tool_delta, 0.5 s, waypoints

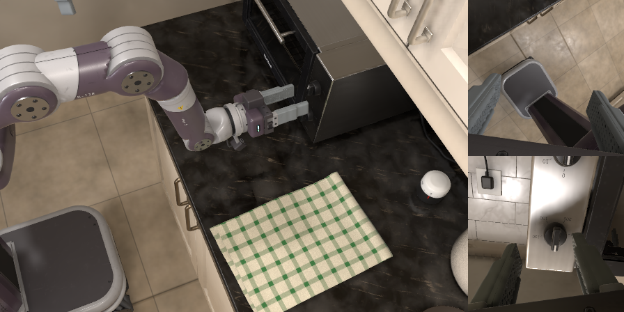R 165 912 688, 92 0 39, -37 29 88, 56. L -271 756 809, 20 91 -37, -33 -30 -89, 94. Camera 2013, 3 86 51, 100 -4 0

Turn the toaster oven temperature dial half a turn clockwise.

R496511534 L500500500500500500500
